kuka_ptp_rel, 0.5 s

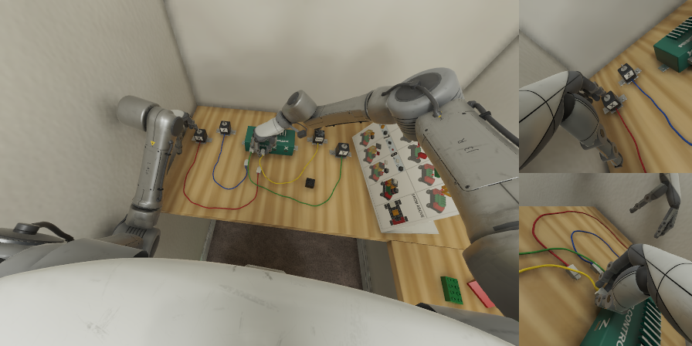R joints 82 20 -120 59 -7 41 74, 606 82 41, -4 7 -100, -30 95 8, 11, tips 16 35 135, 27 62 137, 7 63 137, -11 44 69. L joints 11 18 2 123 16 -96 11, 558 353 121, 0 0 -100, -100 0 0, 104, tips 9 10 133, 25 -112 135, 6 -113 135, -11 -113 131. Torso joints 840. Camera 123 13 664, 52 9 -85, 17 -99 0

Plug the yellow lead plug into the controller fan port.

R: PTP_REL {A1 0.25, A2 2.91, A3 0.90, A4 7.80, A5 -0.30, A6 -9.07, A7 4.38}
R: GRIP(0.1)
R: SET_ring({ring_x 0.0, ring_y 0.0, ring_z 0.9})
L: PTP_REL {A1 -0.13, A2 0.02, A3 0.10, A4 0.23, A5 0.08, A6 -0.05, A7 -0.02}
